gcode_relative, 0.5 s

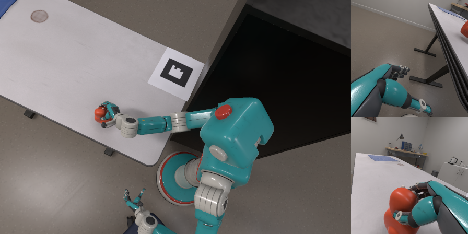R 519 -10 888, 68 21 -70, 46 -87 18, 36, tips 11 7 82, 14 54 83, 2 53 82, -8 50 80, -18 50 72. L 279 212 760, 17 -86 -47, -83 -38 40, 63, tips 10 8 81, 14 -69 82, 3 -70 83, -8 -70 80, -19 -69 68. Camera 255 209 1707, -1 -36 -93, -92 -35 15

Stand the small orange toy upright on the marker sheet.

T1 G91 G1 X-4.7 Y-8.0 Z17.6 A0.0 B0.0 C0.0 S21.5
T1 M100 (little) -0.2 -1.1 0.1
T2 G91 G1 X-0.1 Y0.0 Z0.0
